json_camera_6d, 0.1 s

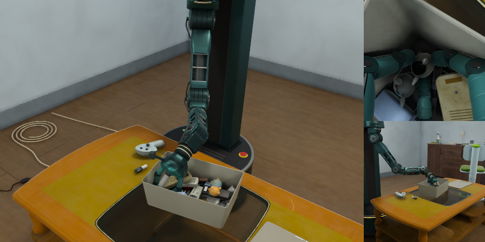R -78 252 1297, -47 85 24, 30 -10 95, 26, tips 0 -22 152, 16 9 151, -20 11 151. Camera 905, 2 -87 -50
{"arm": {"position": [-0.078, 0.252, 1.297], "rotation": [-0.828, -0.523, 0.204, 0.300, -0.104, 0.948], "gripper": 0.026, "thumb": [0.000, -0.022, 0.152], "index": [0.016, 0.009, 0.151], "middle": [-0.020, 0.011, 0.151]}}

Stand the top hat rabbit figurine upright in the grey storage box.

{"arm": {"position": [-0.079, 0.252, 1.298], "rotation": [-0.828, -0.523, 0.204, 0.299, -0.104, 0.948], "gripper": 0.029, "thumb": [0.000, -0.023, 0.152], "index": [0.018, 0.010, 0.152], "middle": [-0.021, 0.012, 0.152]}}
